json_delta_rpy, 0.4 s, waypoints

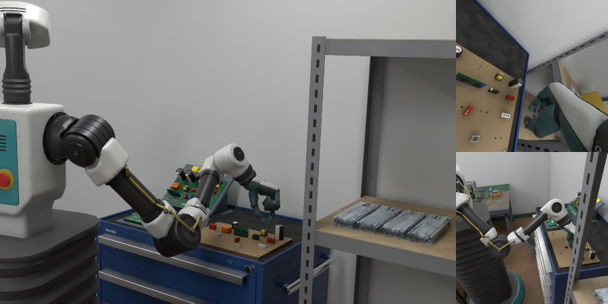R 482 -496 92, -15 -26 -95, 82 -57 3, 5, tips 15 32 123, 16 60 124, 6 44 71, -10 40 63, -21 39 57. Base. Camera -1122 -925 590, 93 32 -18, 33 -94 3

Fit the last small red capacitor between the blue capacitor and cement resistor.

{"arm": {"position": {"x": 4.4, "y": 28.2, "z": 1.8}, "rotation": {"roll": -6.7, "pitch": 5.7, "yaw": 27.8}, "grip": 0.12, "thumb": {"thumb_x": 0.0, "thumb_y": -3.1, "thumb_z": 1.5}, "index": {"index_x": -0.9, "index_y": 5.7, "index_z": 1.9}, "middle": {"middle_x": 0.0, "middle_y": 0.0, "middle_z": 2.8}, "ring": {"ring_x": 0.0, "ring_y": 0.0, "ring_z": 2.2}, "little": {"little_x": 0.0, "little_y": 0.0, "little_z": 2.6}}, "base": {"forward": 0.0, "left": 0.1, "turn_left": 0.0}}
